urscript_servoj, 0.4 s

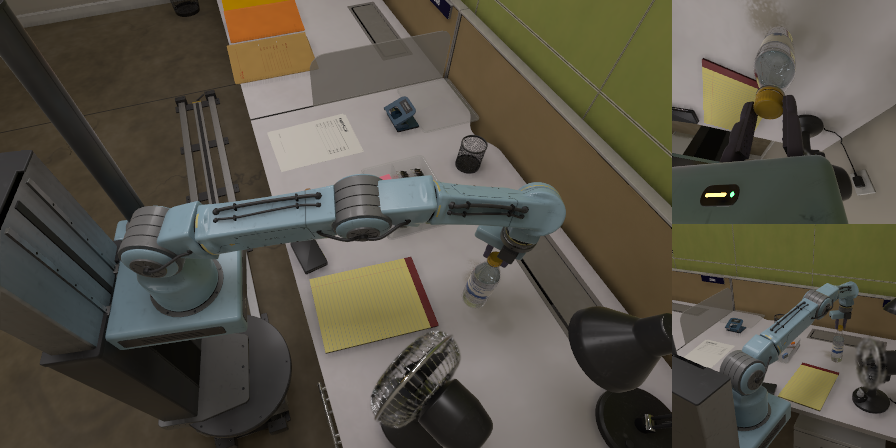R joints 10 70 13 34 -38 91 106, 772 -78 217, 0 2 -100, 70 -71 -1, 30. Torso joints 589. Base. Camera 362 -474 1000, 6 58 -81, 99 -14 -3
servoj([0.1732, 1.2285, 0.2239, 0.6018, -0.6701, 1.5867, 1.8479])
rq_move(148)
set_torso([0.589])
set_base([0.000, 0.000, 0.0000])

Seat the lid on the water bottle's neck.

servoj([0.1748, 1.2309, 0.2242, 0.6155, -0.6678, 1.5593, 1.8620])
rq_move(94)
